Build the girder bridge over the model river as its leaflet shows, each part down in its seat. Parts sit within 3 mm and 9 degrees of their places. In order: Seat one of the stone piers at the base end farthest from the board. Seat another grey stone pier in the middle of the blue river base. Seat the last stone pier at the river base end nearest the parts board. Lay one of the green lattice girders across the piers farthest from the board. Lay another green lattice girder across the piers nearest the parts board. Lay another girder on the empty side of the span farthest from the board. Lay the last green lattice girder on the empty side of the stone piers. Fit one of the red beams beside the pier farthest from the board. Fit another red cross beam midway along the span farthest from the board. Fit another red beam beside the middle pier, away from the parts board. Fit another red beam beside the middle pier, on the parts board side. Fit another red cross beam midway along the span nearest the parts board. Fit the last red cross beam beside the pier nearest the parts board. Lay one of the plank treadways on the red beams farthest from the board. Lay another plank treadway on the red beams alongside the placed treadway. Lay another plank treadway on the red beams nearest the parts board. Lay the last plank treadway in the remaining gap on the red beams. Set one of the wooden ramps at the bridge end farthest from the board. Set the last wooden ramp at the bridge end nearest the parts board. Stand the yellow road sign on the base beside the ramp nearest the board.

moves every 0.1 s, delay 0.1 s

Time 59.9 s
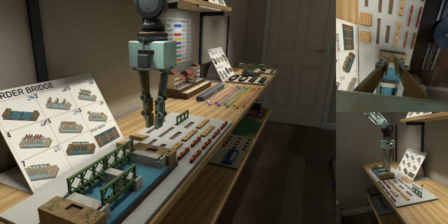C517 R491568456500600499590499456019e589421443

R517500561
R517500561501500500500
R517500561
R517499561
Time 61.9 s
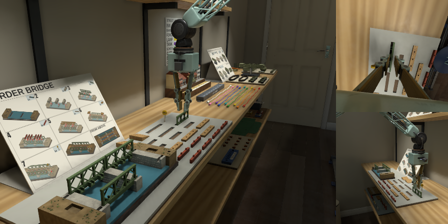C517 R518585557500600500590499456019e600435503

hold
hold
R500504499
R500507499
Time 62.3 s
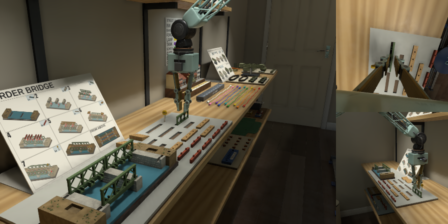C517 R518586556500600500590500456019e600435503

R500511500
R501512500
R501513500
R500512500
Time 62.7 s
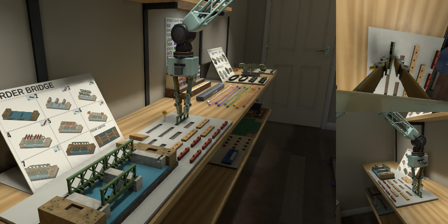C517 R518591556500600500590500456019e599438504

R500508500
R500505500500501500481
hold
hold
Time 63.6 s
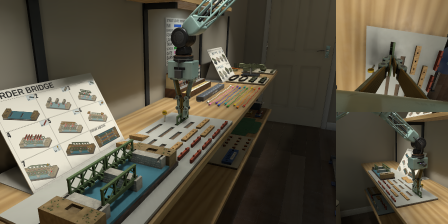C517 R518593556500600500589500455005e598439505

R500486499
R499473497
R498463494
R496455482
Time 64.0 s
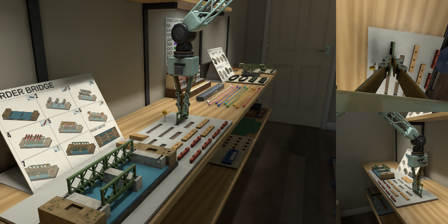C517 R518585556500600500589500455005e601433502

R494454470
R490461456
R487470447
R486479440
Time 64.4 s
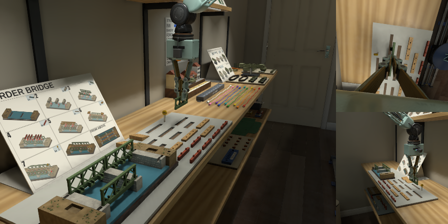C517 R515567541499600501589501455005e604421489

R486484438
R486490437
R486494437
R485498436
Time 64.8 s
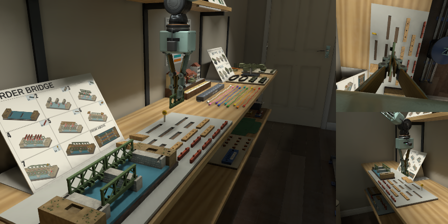C517 R510561517500600501589501455005e603416477

R485499436
R485500437
R486501437
R485501436
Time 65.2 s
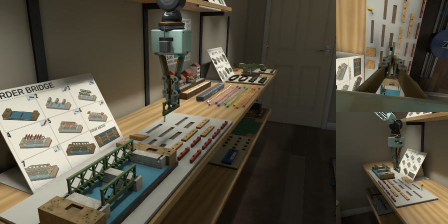C517 R504560490500600501589500455005e600413462

R485500436
R485500436
R486501437
R486502437
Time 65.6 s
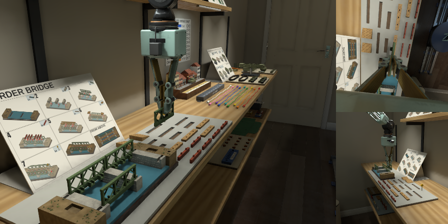C517 R497560459501600501589500455005e595414443

R486503437
R486504439
R487506443
R489509454
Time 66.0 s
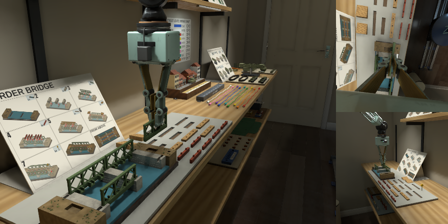C517 R492561435501600501589500455005e592416432

R492513467
R496519483
R498522495
R500519501
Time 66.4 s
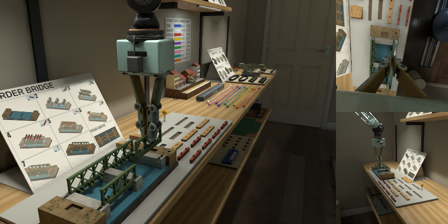C517 R488568420501600501589500455005e587422423

R500512501
R501506501
R500503501
R500501500
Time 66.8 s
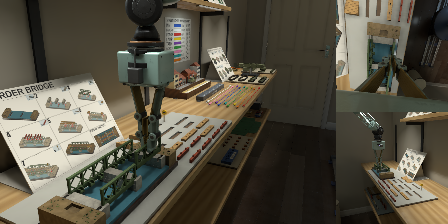C517 R489573420500600500589500455005e586424424

hold
hold
hold
R499503499500499500500
R498506499
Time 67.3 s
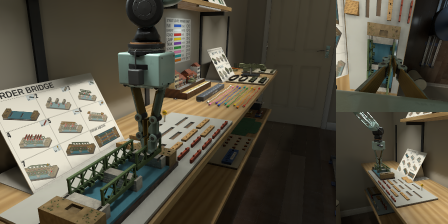C517 R488573420500600500589500455005e586424424

R499508499
R500507499
R500507500500500500500
R500507500
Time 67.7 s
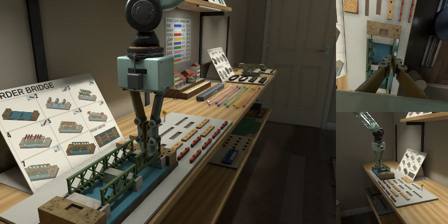C517 R488576419500600500590500456005e585426423

R500507500
R501506500
R500508500
R500510500
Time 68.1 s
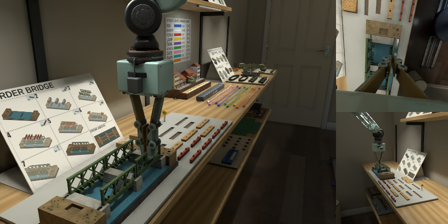C517 R488578419501600501590500456005e584427423

hold
hold
hold
hold
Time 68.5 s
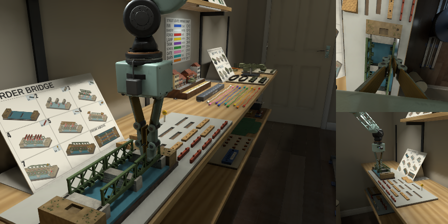C517 R488579419501600502590500456005e584427422

R501503501
R501498502
R502494502497500501500
R501490502
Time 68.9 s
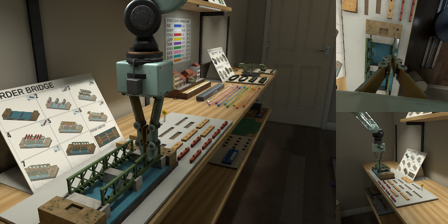C517 R488578420501600500590499456005e585426424

R501489501499501501500
R500493501499501500500
R500495501
hold
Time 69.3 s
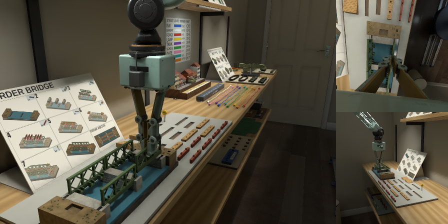C517 R488574420500600498589500455005e586424425

hold
R500499500
hold
hold
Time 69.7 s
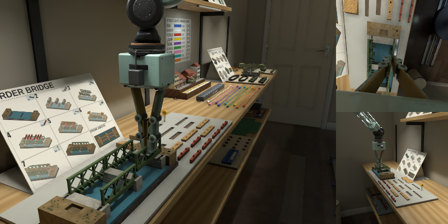C517 R488574420500600498589499455005e586423425

R500503498499500501500
R500506497
R500507498
R500507500
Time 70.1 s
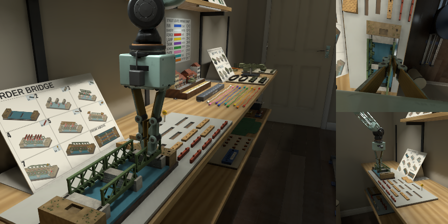C517 R488575419499600497589500455005e586424425

R500506501
R500505500
R500506500
R500507500
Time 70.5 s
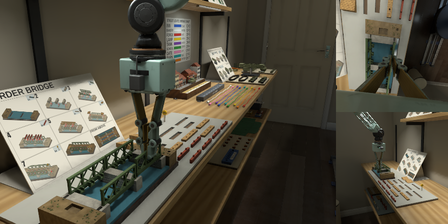C517 R488578419499600497589499455005e585425425

R500507500
R500505500
hold
R500501500
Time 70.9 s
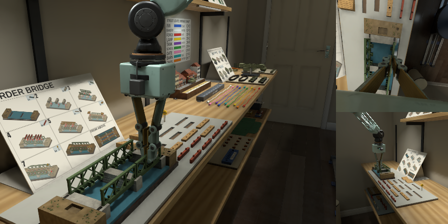C517 R488580419499600497589500455005e584426425

hold
hold
R500500500500500500513
hold
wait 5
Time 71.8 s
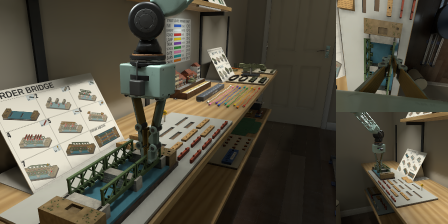C517 R488580419499600497589500455019e584426425

hold
R500497500
R500491500
R501484501
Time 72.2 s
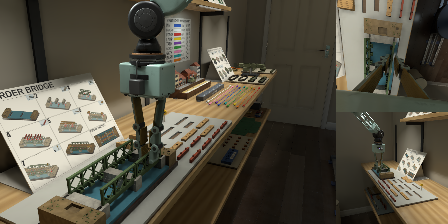C517 R488580419499600497589500455019e585426425

R502478502
R506477509
R512481521
R520488534
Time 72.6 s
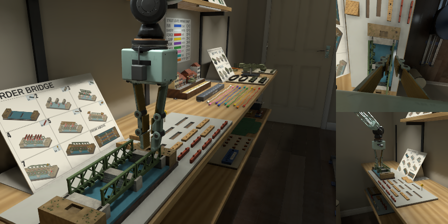C517 R490571422499600497589500455019e588421426

R526494544501500499500
R530497551
R531501553
R530507551502500498500
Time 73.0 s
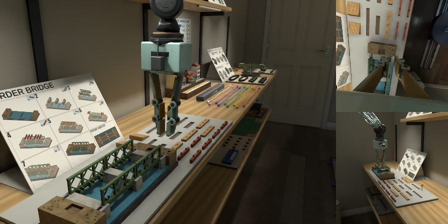C517 R501568442498600498589501455019e595413436

R528516547
R524527539502500498503
R518536531502500499500
R510537518
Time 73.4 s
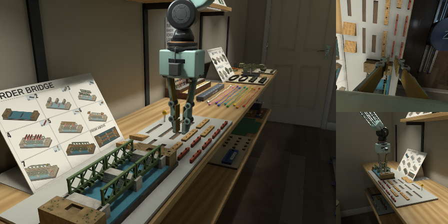C517 R513579462499600499589500455022e597412449

R505531508
R502522503
R500513501
R500508500
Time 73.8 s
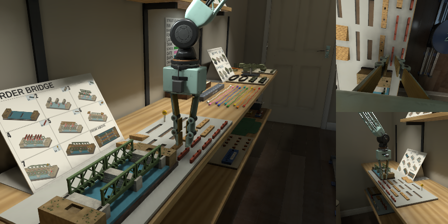C517 R514589465500600499589500455022e594417451

R500505499
hold
R500501500
hold
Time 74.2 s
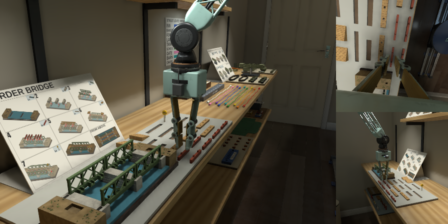C517 R514591464500600500589500455022e592418451

R500500500
hold
hold
R500504500
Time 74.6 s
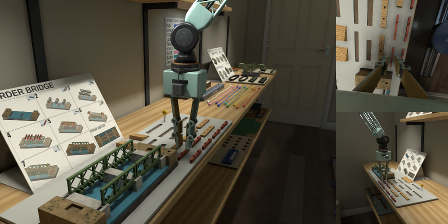C517 R514591464500600500589500455022e593418451

R500507500
R499509500
R500509500
R500508500
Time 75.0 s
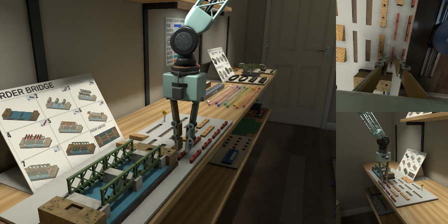C517 R514593464500600500589500455022e591420451

R500508500
R500506500
R500504500500500500478
hold
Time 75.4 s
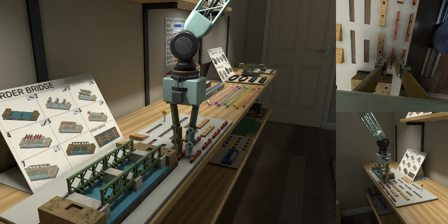C517 R514597464500600500589500455022e590422451

hold
hold
hold
hold
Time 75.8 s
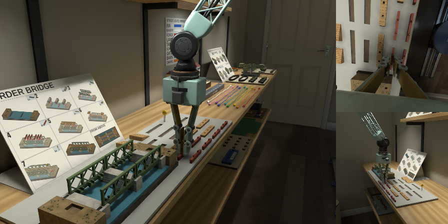C517 R514597464500600500589500455007e590422451

R500499500
R500494500
R500487499500499500500
R498474496
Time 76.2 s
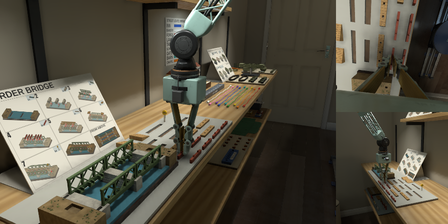C517 R514594464500600500590500456007e591420451

R494463492500497499500
R487456482500493499500
R479457471500489499500
R471464461500486499500
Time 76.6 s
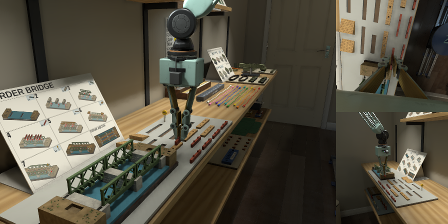C517 R510579459500600500593500462007e595414447

R466471454500483500500
R463482450500481500500
R462487448499481500500
R460493447499481501500
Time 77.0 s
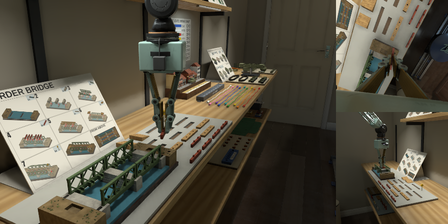C517 R496567439501600501599499487007e594415436

R460496447499480501500
R460500446499480502500
R460502446499480502500
R461503446499480502500
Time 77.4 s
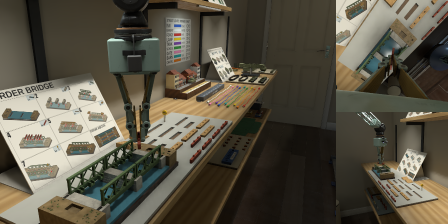C517 R478565414502600501598498519007e582429420

R461505447499481501500
R463508450499482501500
R467511456498483502500
R476515468498488502500
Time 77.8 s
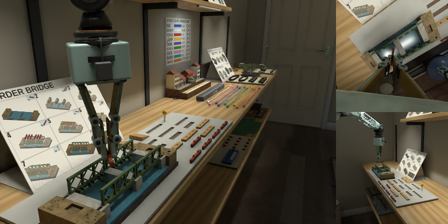C517 R464567394502600501590497542007e575443410

R485519481498491502500
R492524492499489502500
R498526498499484502500
R500521500499477501500
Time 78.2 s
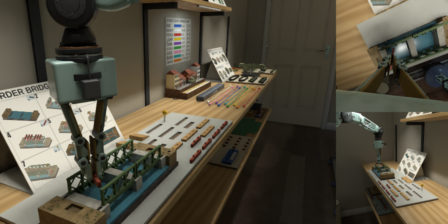C517 R459575387501600501582499558007e569455405

R500514501499471501500
R500507500500474500500
R500504500500480500500
R500503500500487500500
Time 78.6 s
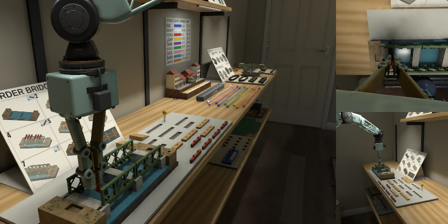C517 R459581387500600500555500584007e569457405

R500501500500492500500
R500500500500496500500
R500500500500498500500
hold
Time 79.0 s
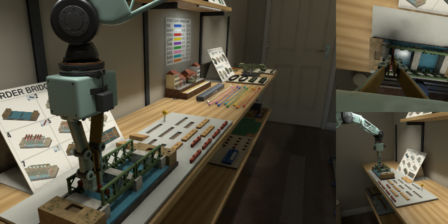C517 R459581387500600500545500589007e568457405

hold
R500501501499500501500
R500503501
R500504501499501501500
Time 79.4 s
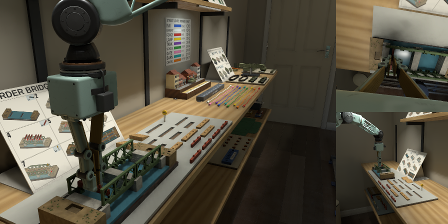C517 R459581387499600499544501590007e569457405

R500504500
R500504500
R500506500
R500506500
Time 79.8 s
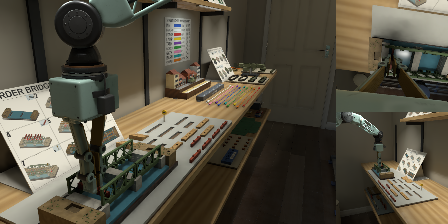C517 R459584387499600499545502589007e568457406

R500504500
hold
hold
R500500500500500500510
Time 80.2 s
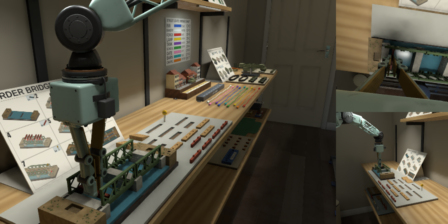C517 R459585387499600499545502589007e568457406

hold
hold
hold
R500499500
R500494500
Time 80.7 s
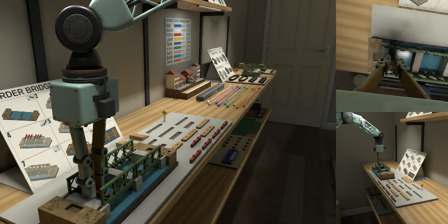C517 R459585387499600499545502589017e568457406

R501487501
R504479504500502500500
R510476510500506500500
R521479523500514499500
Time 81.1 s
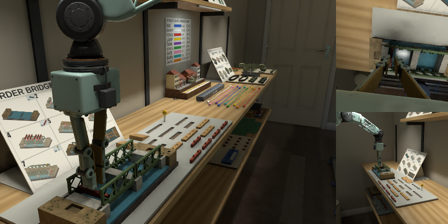C517 R461577389498600499549502587017e571451407

R532483535500522499500
R539489543499527499500
R543492546500529499503
R544496548500530498500
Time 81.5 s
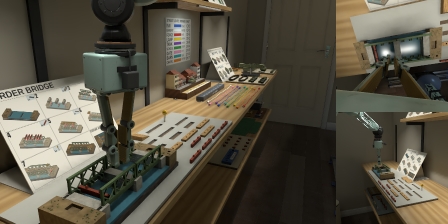C517 R474572404498600498574503567017e579436414

R545497548500530497504
R545499549500530497500
R545500549501530497500
R544501548501530497500
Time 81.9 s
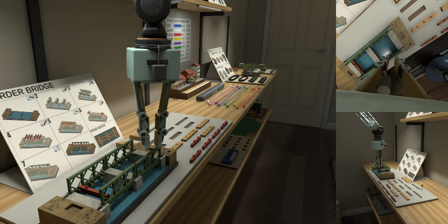C517 R495571427498600498597503523021e592416429

R544504548501530497500
R544508548501530497500
R542513547501529498500
R538522542501526498500
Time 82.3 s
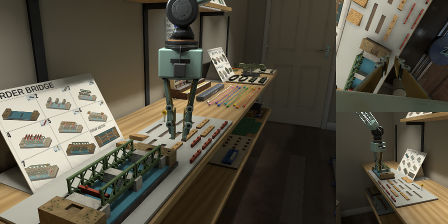C517 R514574448498600499598502479021e600408440

R533529536501522498500
R522531524501515498500
R512527512501508498500
R504520505502503498500
